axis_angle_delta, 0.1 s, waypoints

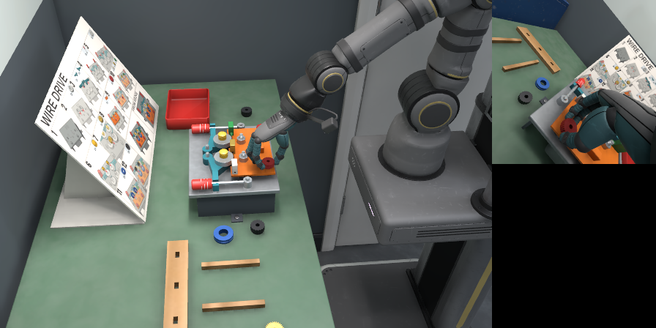R 399 73 925, 0 0 -100, 100 10 0, 18, tips 12 24 104, 20 53 105, 6 55 105. Base. Camera 507 832 1583, -6 -75 -66, -100 8 0

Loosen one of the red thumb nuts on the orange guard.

position: 0.1 0.0 -0.1; rotation: 0.00 0.00 1.00 44.8; gripper: 0.4; thumb: 0.4 2.0 -0.7; index: -0.2 -0.9 -0.3; middle: 0.0 -0.9 -0.4
base: -0.1 0.0 0.0
